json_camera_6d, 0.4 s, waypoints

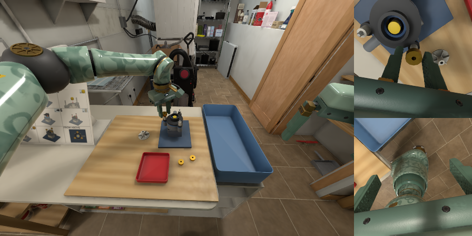R 310 57 254, 0 76 65, 88 31 -36, 110. L -57 -23 544, -1 75 66, -77 42 -48, 31. Camera 493, 0 -76 -65
{"right": {"position": [0.310, 0.057, 0.254], "rotation": [0.472, -0.572, 0.671, 0.882, 0.310, -0.356], "gripper": 0.110}, "left": {"position": [-0.057, -0.023, 0.544], "rotation": [0.638, 0.515, -0.573, -0.770, 0.421, -0.479], "gripper": 0.031}}

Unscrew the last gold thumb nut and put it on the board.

{"right": {"position": [0.310, 0.057, 0.255], "rotation": [0.472, -0.572, 0.671, 0.882, 0.310, -0.356], "gripper": 0.110}, "left": {"position": [-0.057, -0.023, 0.544], "rotation": [0.013, 0.662, -0.749, -1.000, 0.005, -0.014], "gripper": 0.018}}
